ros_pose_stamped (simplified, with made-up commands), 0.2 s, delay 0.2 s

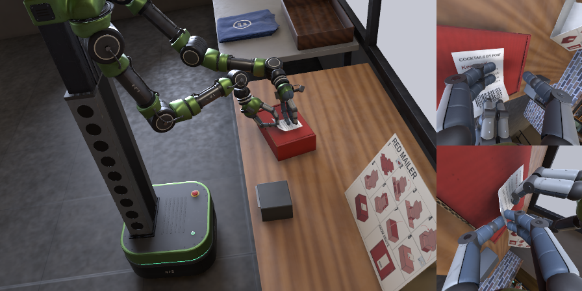R 616 -88 116, 79 -31 -53, 59 17 79, 0, tips 0 -14 144, 12 -1 146, -12 2 146. L 683 -98 120, 16 -58 -80, 22 -77 60, 45, tips 0 32 145, 12 -31 147, -12 -31 147. Base. Camera 544 -1429 1235, -10 74 -67, 99 0 -15
right_pose: {position: {x: 0.6160, y: -0.0880, z: 0.1161}, orientation: {x: 0.615, y: 0.621, z: 0.193, w: 0.447}}
right_gripper: {position: 0.0000}
right_thumb: {thumb_x: 0.0000, thumb_y: -0.0138, thumb_z: 0.1443}
right_index: {index_x: 0.0115, index_y: -0.0007, index_z: 0.1455}
right_middle: {middle_x: -0.0115, middle_y: 0.0018, middle_z: 0.1459}
left_pose: {position: {x: 0.6832, y: -0.0980, z: 0.1197}, orientation: {x: 0.939, y: 0.132, z: 0.043, w: 0.314}}
left_gripper: {position: 0.0453}
left_thumb: {thumb_x: 0.0000, thumb_y: 0.0317, thumb_z: 0.1451}
left_index: {index_x: 0.0115, index_y: -0.0307, index_z: 0.1465}
left_middle: {middle_x: -0.0115, middle_y: -0.0307, middle_z: 0.1466}
base: {forward: 0.0000, left: 0.0000, turn_left: 0.000}

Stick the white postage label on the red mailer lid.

right_pose: {position: {x: 0.6156, y: -0.0879, z: 0.1164}, orientation: {x: 0.614, y: 0.621, z: 0.193, w: 0.447}}
right_thumb: {thumb_x: 0.0000, thumb_y: -0.0108, thumb_z: 0.1429}
right_index: {index_x: 0.0115, index_y: -0.0051, index_z: 0.1436}
right_middle: {middle_x: -0.0115, middle_y: -0.0002, middle_z: 0.1454}
left_pose: {position: {x: 0.6828, y: -0.0978, z: 0.1069}, orientation: {x: 0.939, y: 0.132, z: 0.044, w: 0.314}}
left_gripper: {position: 0.0459}
left_thumb: {thumb_x: 0.0000, thumb_y: 0.0311, thumb_z: 0.1449}
left_index: {index_x: 0.0115, index_y: -0.0308, index_z: 0.1465}
left_middle: {middle_x: -0.0115, middle_y: -0.0313, middle_z: 0.1472}
base: {forward: -0.0001, left: 0.0000, turn_left: 0.000}
